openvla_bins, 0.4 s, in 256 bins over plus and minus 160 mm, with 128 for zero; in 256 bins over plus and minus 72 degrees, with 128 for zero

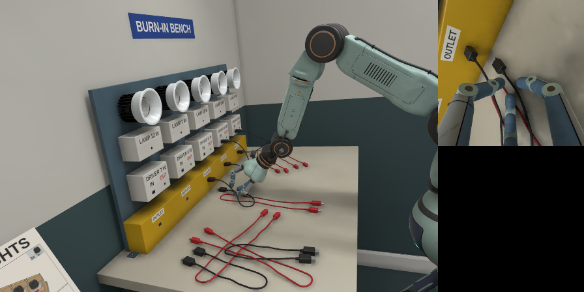R 65 159 1192, -58 66 48, 72 69 -8, 23, tips 0 -20 147, 17 9 146, -17 9 146. Base. Camera 1298, -13 -95 -27

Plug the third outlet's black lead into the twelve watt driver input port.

128 126 128 128 128 128 28 128 132 128 124 126 128 131 126 128 128 128 128
